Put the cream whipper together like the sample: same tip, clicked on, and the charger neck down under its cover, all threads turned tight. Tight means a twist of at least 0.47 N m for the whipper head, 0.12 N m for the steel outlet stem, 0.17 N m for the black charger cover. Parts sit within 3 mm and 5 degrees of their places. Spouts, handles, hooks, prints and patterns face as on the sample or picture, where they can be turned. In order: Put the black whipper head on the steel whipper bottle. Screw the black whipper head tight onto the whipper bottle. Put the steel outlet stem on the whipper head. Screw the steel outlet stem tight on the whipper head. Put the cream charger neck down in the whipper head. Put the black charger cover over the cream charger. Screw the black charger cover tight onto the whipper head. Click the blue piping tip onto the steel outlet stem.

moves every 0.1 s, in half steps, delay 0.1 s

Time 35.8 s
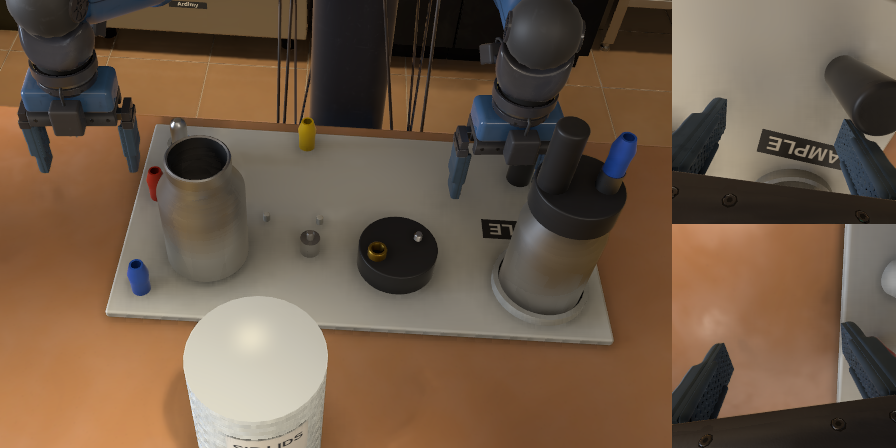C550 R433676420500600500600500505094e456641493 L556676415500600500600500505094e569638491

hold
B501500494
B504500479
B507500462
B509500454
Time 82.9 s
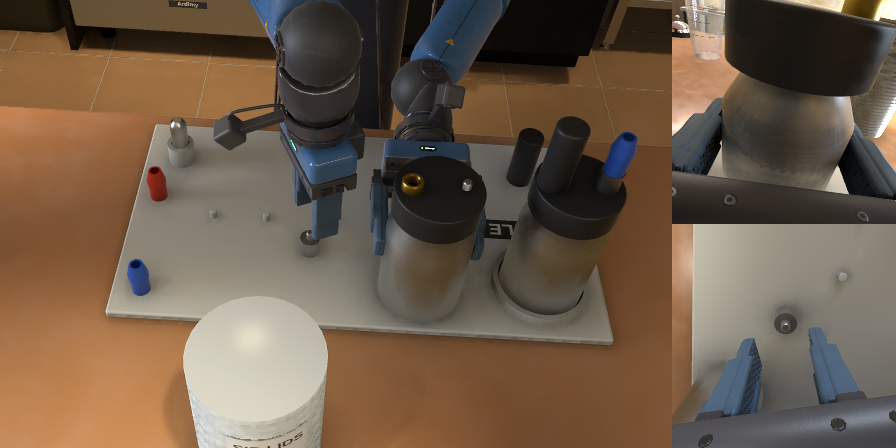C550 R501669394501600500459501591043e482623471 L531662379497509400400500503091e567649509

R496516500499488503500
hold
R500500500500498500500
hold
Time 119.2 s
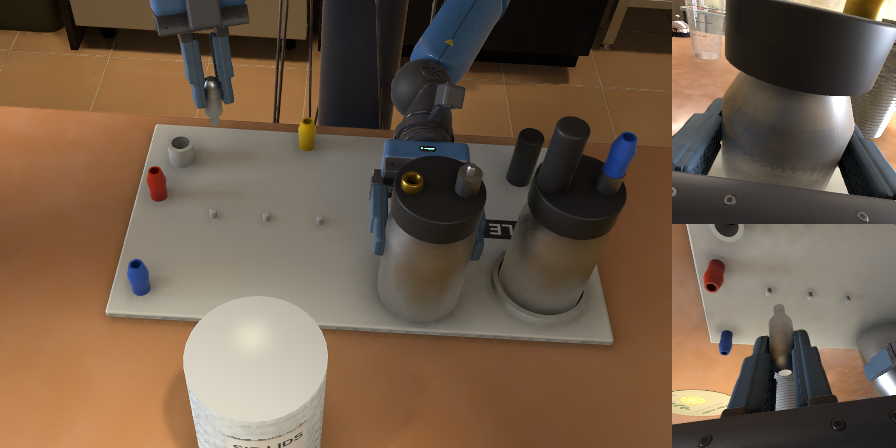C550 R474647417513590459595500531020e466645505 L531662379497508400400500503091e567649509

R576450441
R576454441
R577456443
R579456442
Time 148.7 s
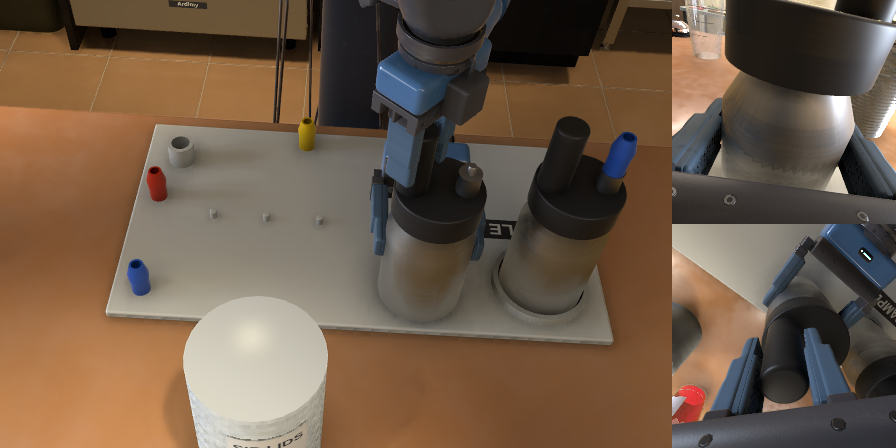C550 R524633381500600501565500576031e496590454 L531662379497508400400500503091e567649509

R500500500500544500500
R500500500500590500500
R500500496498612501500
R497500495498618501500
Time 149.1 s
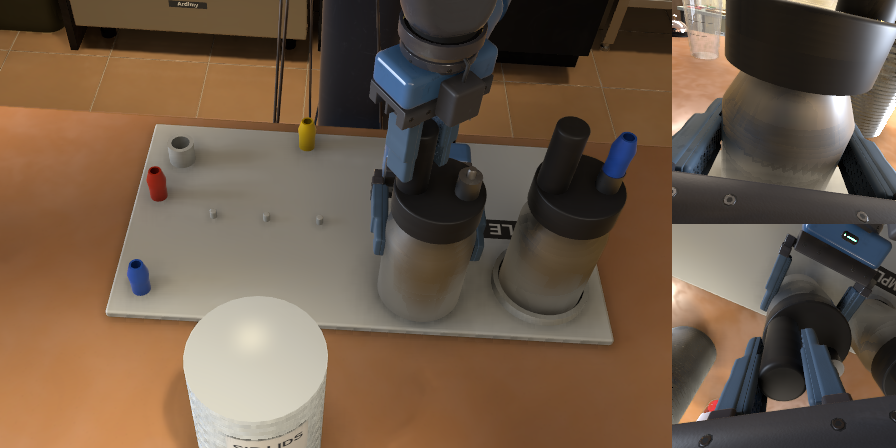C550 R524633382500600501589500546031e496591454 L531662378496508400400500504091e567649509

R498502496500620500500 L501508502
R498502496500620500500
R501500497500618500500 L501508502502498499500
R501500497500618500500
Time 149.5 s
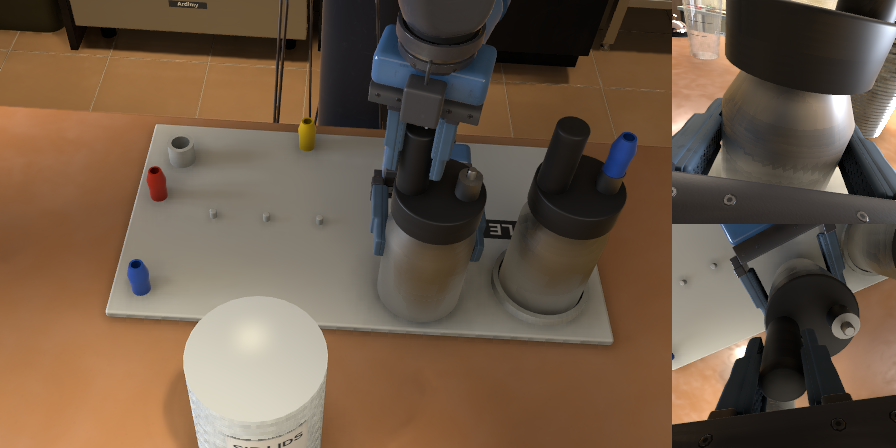C550 R524633382500600500592501462032e496591454 L531662378495508400400500505091e567649509

R501500497500618500500
R501502497500618500500
R503502496500618500500
R501502497500618500500
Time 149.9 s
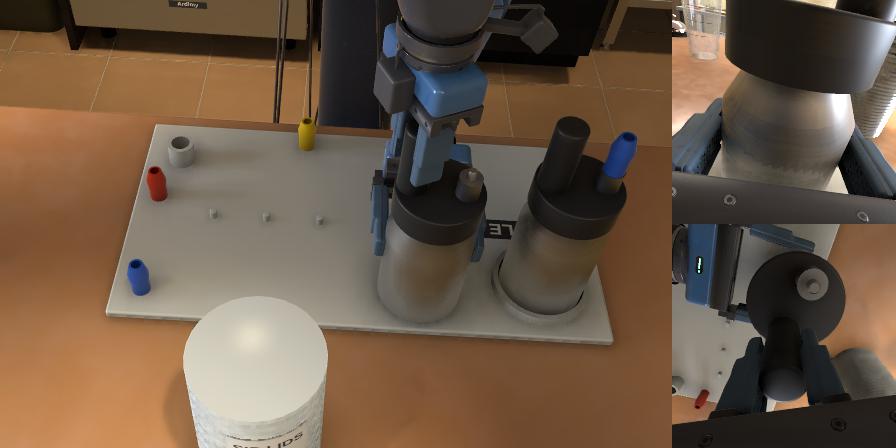C550 R524633382499600501531501405031e496591454 L531662378495508400400500505091e567649509

R503502496497618499500
R500500496498618501500
R500500496498618501500
R500500496498610501500
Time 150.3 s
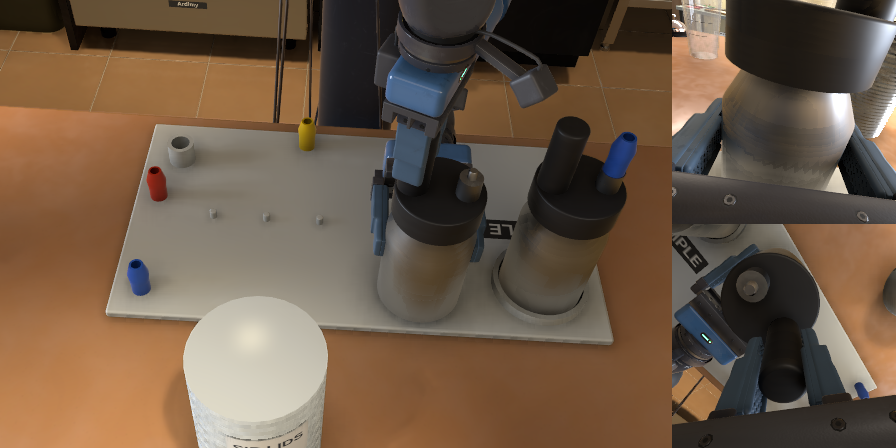C550 R524633382499600501447500415031e496590454 L531662378495508400400500505091e567649509

R501500497500570500500
hold
R499500498500506500500
hold
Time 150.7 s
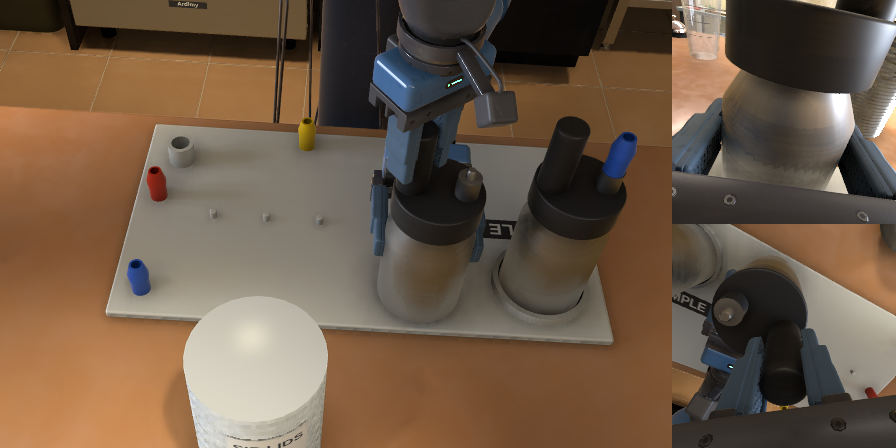C550 R524633382500600501418500442031e496591454 L531662378495508400400500505091e567649509

R499500498500504500510
hold
hold
hold
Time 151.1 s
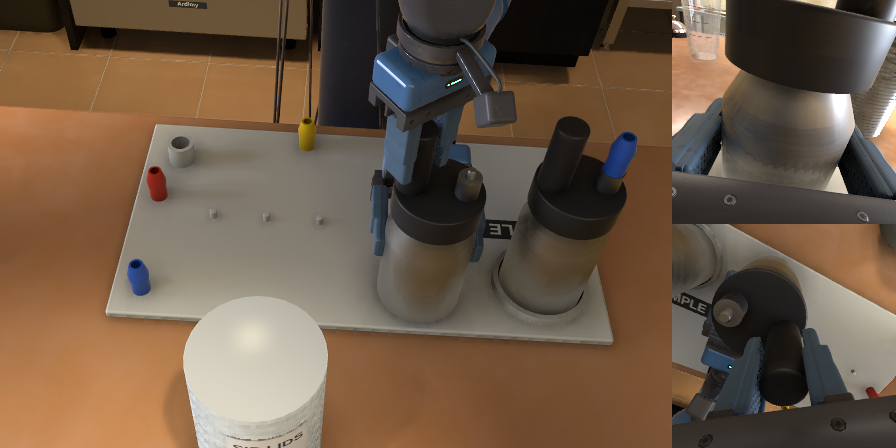C550 R524633381500600500418500443040e496591454 L531662378496508400400500504091e567649509

hold
hold
R502488499 L501504502502498499500
R502472499 L499502503502496499500
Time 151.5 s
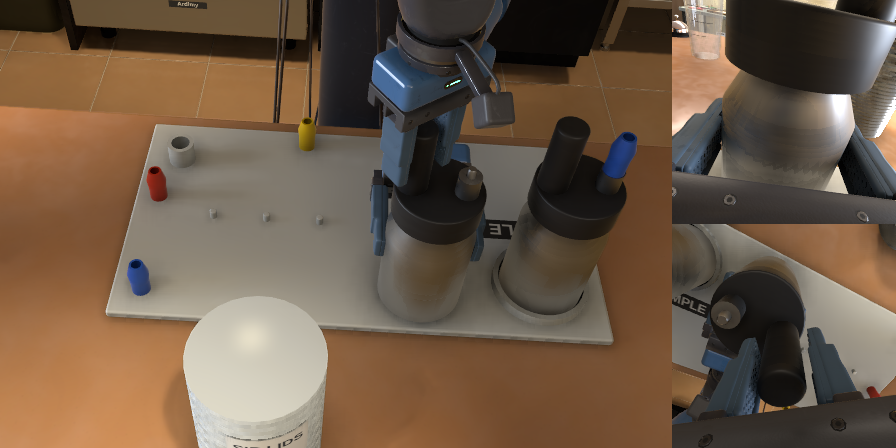C550 R524633381500600501417500444041e496591454 L531662378496508400400500504091e567649509

R500452500 L499500503502496499500
R500442500500498500500 L499498503500496500500
R497444499502498499500 L500496504500496500500
R492456497506496499500 L498494505500494500500
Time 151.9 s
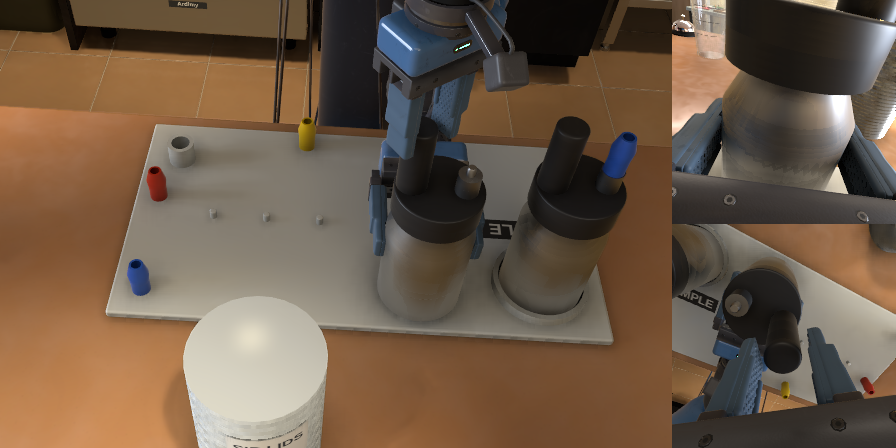C550 R524622381500600501418500443041e497587453 L531662379500509400400500500091e566649509

R478468491508494498500 L498494505500494500500
R464478486506494499500 L497494504500494500500
R448490485506494499500 L498494505497492499500
R435504485508492498503 L496496506497492499500
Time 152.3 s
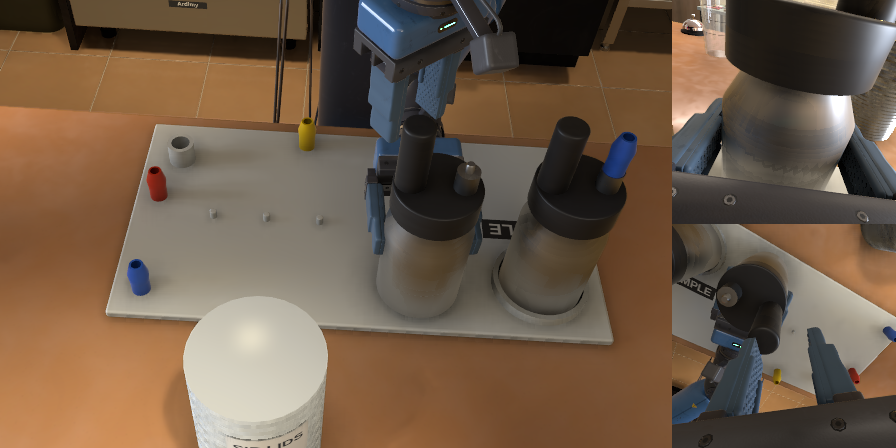C550 R519616378501600506420504440041e495577449 L531662380504510401400500496091e566648509

R423524484508490498500 L498498505500494500500
R413540484507488501500 L499498503
R410552488504488500500 L499498503498498501500
R412560492502488499500 L499500503
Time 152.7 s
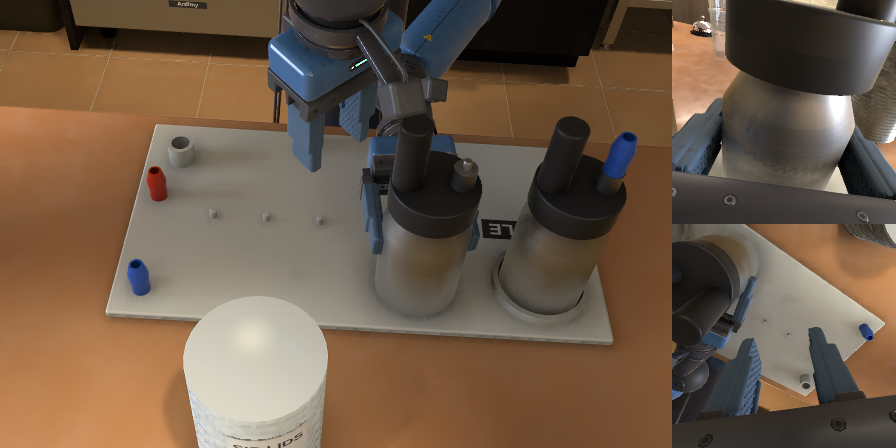C550 R501623375500599512425508434044e486572446 L530662380508509401400500492091e565648508

R414566497500490500500 L499502503500498500500
R414566501497490499500
R416568505496488500500 L499504503
R419572508494488501500 L499506503
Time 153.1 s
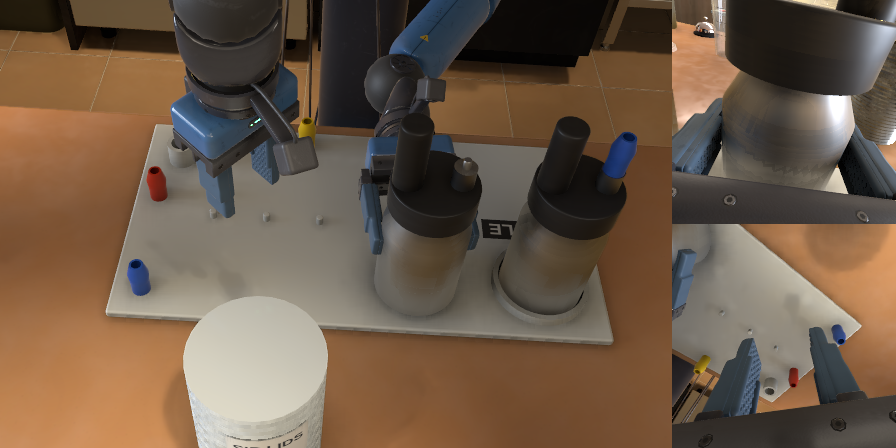C550 R482637374500599512431509428044e475582446 L530662381510509401400500490091e564648508

R422574509491490500500 L499508503
R423574510491490500500 L499510503
R428574512491490500500
R435572512491490500500
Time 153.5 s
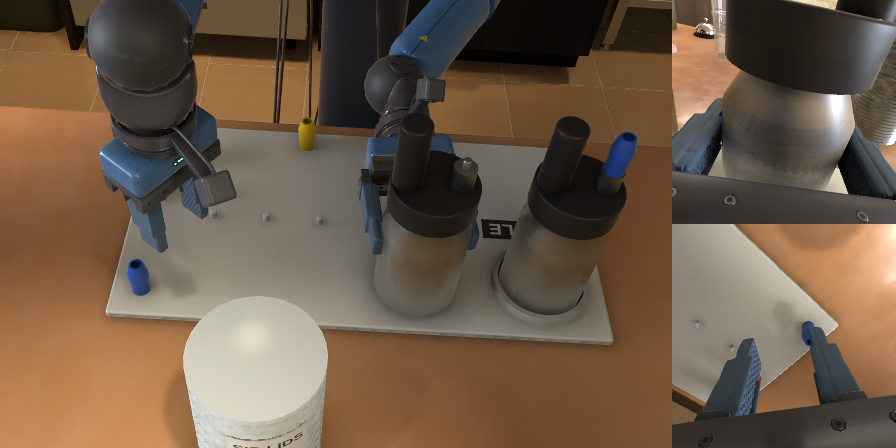C550 R465654377500600506437504422044e466598452 L530662381510508401400500490091e564648507

R449564509493490499500
R463552507496492500500
R478538504498494501500
R490524503498496501500
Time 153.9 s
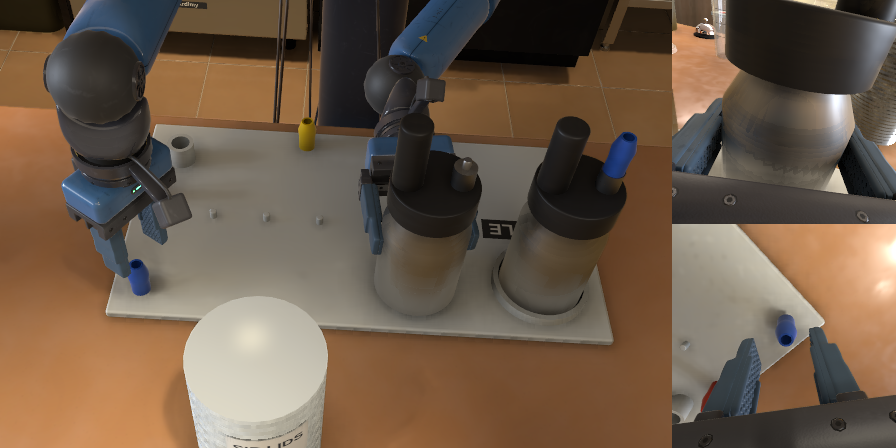C550 R454667379500600501443501418044e461608457 L530662381510508401400500490091e564648507

R496510500
hold
hold
hold
R500512500
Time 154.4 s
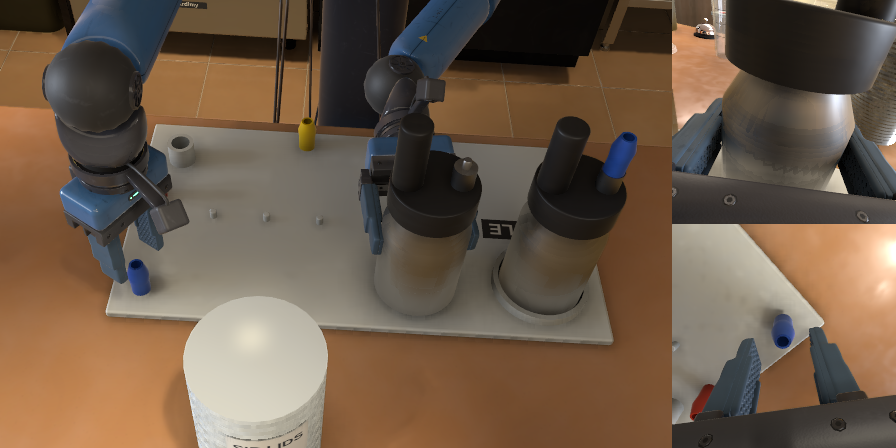C550 R453669379500600500444500417044e460609458 L530662381510508401400500490091e564648507

R501526502
R501536502500502500500
R500540500
R500534500
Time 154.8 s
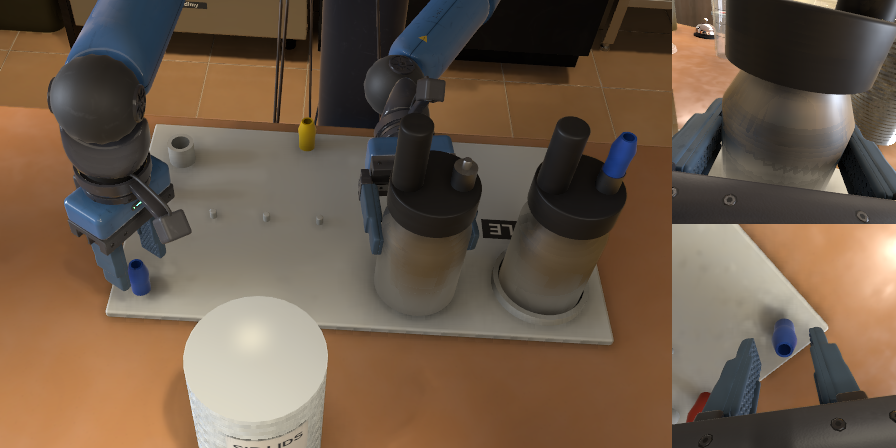C550 R454674379500600500443500418044e460609458 L530662381510508401400500490091e564648507

R500522500
R500510500
hold
R499502498499500498460
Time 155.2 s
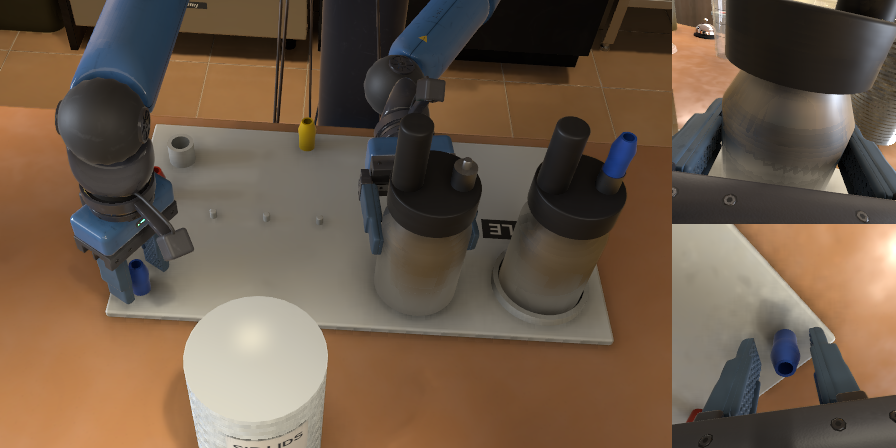C550 R454679379500600500443500418044e460608458 L530662381510508401400500490091e564648507

R499502498499500498460
R499500498500500500460
hold
hold
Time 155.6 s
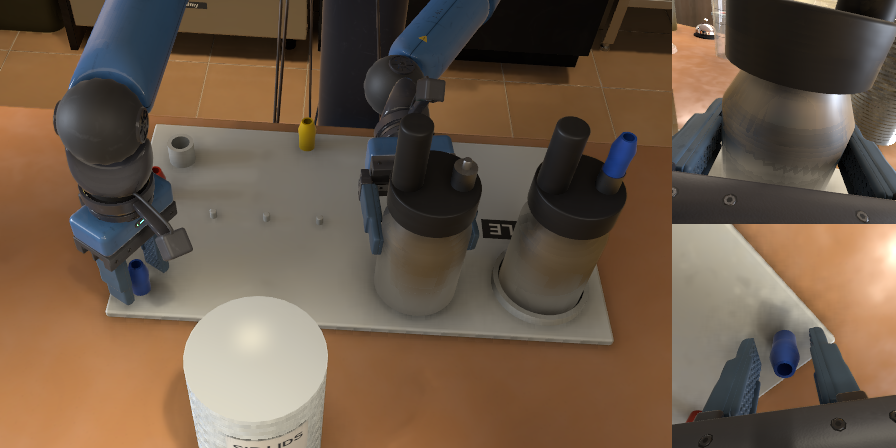C550 R454679379500600500443500418043e460609458 L530662381510508401400500490091e564648507

R498500501500500500472
hold
hold
R499498498
